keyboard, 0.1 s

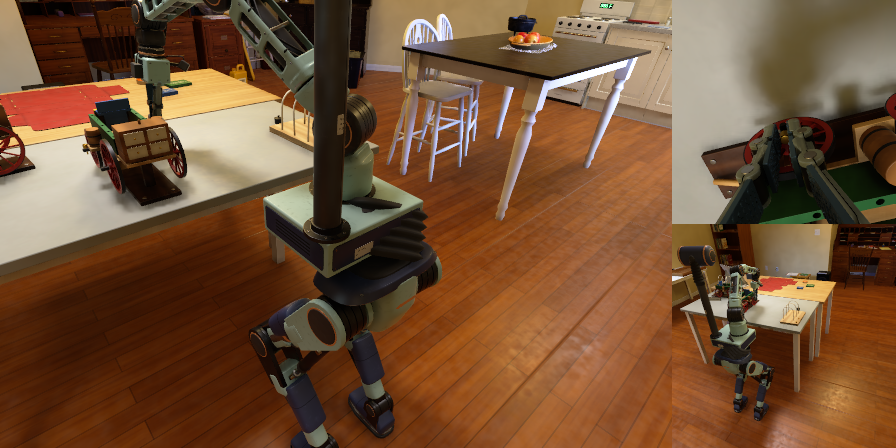R -499 400 1122, -10 99 -9, 65 -1 -76, 10. Base. Camera 1320, 2 54 84, 100 -3 0

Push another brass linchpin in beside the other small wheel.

> x10
